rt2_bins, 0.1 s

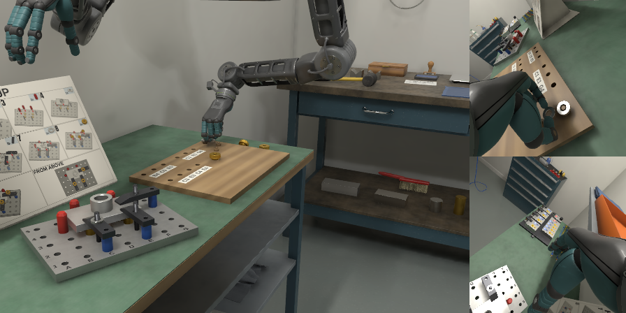R 634 -48 371, 0 0 -100, 100 0 0, 96, tips 15 -12 123, 21 106 124, 4 106 125, -13 107 122. L -22 -42 26, 0 1 -100, -100 9 0, 8, tips 17 -30 107, 18 -62 108, 6 -44 65, -10 -42 58. Base. Camera 1303 565 471, -88 -35 -32, -38 93 1

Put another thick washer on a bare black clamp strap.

0 128 128 128 128 128 128 0 128 128 128 128 128 128 128 128 128 128 128 128 129 128 136 128 128 128 255 128 128 128 128 128 128 128 128 128 128 128 128 128 128 128
